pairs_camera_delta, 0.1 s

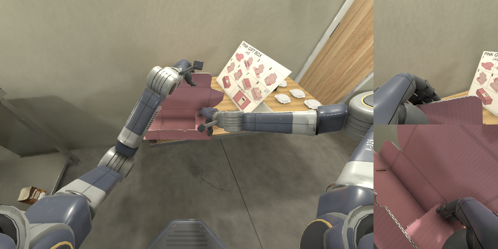R 87 -1 693, -8 49 87, -36 -83 43, 96, tips 16 -9 123, 22 107 124, 4 108 124, -12 107 121, -28 103 103. L 26 -197 592, 48 16 86, 16 95 -26, 39, tips 15 -20 124, 21 -74 125, 4 -74 125, -12 -75 122, -27 -77 109. Base. Head 0 49. Camera 1365, 0 -66 -75

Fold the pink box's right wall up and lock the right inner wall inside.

R: position x=+0 y=+1 z=+3 rotation rx=-2.2 ry=+0.6 rz=-0.5 thumb thumb_x=-1 thumb_y=+2 thumb_z=+1 index index_x=-1 index_y=+0 index_z=+0 middle middle_x=+0 middle_y=-2 middle_z=+1 little little_x=+0 little_y=+1 little_z=-1 | L: position x=-6 y=-25 z=+0 grip=-1 thumb thumb_x=+0 thumb_y=+0 thumb_z=+0 index index_x=+0 index_y=+0 index_z=+0 little little_x=+0 little_y=+1 little_z=+0 | base forward=+0 left=+0 turn_left=+0.0
